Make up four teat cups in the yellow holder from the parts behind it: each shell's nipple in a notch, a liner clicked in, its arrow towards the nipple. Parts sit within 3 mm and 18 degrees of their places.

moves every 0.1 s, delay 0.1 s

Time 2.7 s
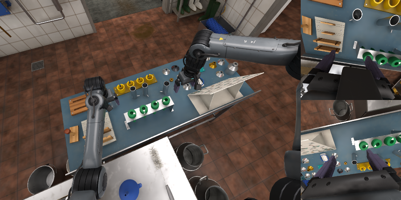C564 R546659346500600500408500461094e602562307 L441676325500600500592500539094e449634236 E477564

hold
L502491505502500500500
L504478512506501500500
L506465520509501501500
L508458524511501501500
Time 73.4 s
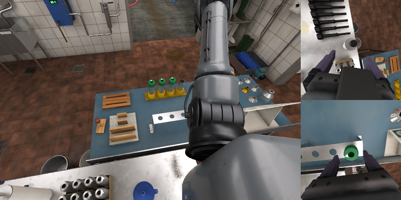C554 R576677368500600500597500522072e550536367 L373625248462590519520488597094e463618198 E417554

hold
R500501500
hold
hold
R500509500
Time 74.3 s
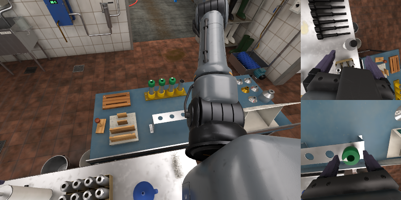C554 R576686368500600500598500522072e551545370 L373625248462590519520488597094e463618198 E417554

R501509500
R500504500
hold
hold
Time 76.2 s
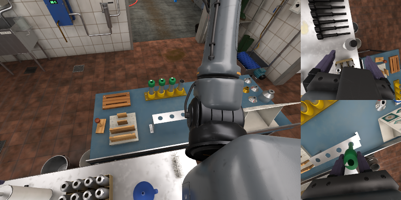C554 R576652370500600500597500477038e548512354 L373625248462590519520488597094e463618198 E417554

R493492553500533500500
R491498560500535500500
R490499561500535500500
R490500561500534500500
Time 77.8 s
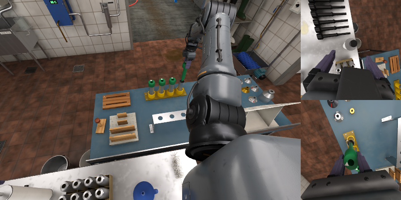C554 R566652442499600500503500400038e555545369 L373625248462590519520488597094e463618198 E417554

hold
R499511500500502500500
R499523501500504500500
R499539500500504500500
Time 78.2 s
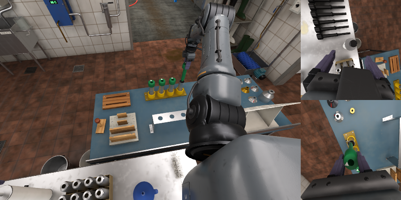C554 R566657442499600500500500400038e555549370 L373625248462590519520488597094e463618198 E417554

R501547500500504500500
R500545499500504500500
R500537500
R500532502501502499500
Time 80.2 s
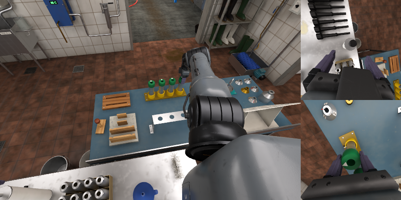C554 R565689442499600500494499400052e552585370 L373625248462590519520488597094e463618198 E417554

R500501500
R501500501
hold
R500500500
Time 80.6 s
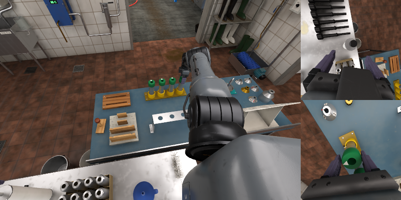C554 R566688442500600499493499400072e552585370 L373625248462590519520488597094e463618198 E417554

R499499500
hold
hold
Re499493502
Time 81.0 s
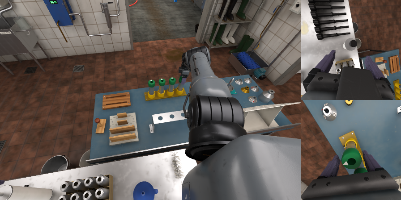C554 R566688442500600500493500400072e552585370 L373625248462590519520488597094e463618198 E417554

R500498500500499500508
R500491500
R500483500500500500500
R501467500
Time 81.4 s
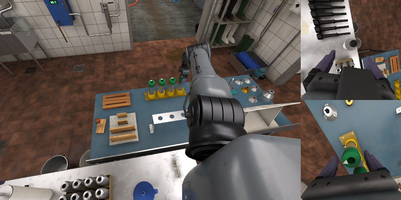C554 R566693444500600500494500400080e551586373 L374634250462590519520488597094e464627199 E417554

R500455496
R498454483500500500500
R494460469e495435493
R492472461e492444489
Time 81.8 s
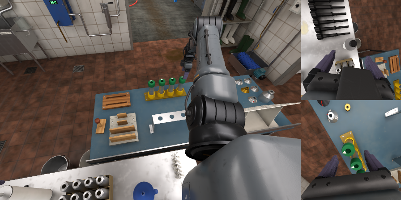C554 R565674437500600501493500400080e551557372 L374634250462590519520488597094e464627199 E417554

R491482460e493457489
R494489468
R497494480
R499497490
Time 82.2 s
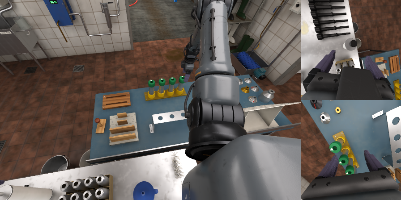C554 R562660421500600500493500400080e548534367 L373625248462590519520488597094e463618198 E417554

R499499495
R499499497
hold
hold
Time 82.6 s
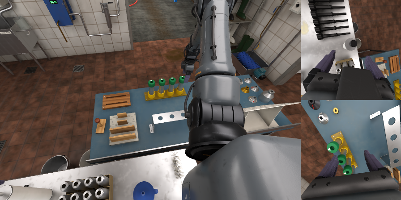C554 R561659420500600500493500400080e548533366 L373625248462590519520488597094e463618198 E417554

hold
hold
hold
hold
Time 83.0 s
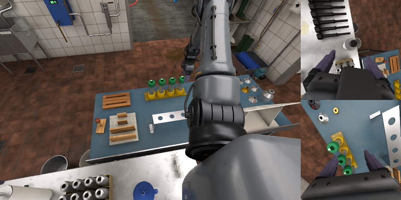C554 R561659420500600500493500400080e548533366 L373625248462590519520488597094e463618198 E417554

hold
hold
hold
hold
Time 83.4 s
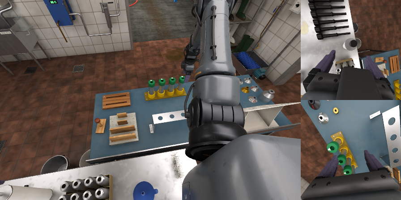C554 R561659420500600500493500400080e548533366 L373625248462590519520488597094e463618198 E417554

done
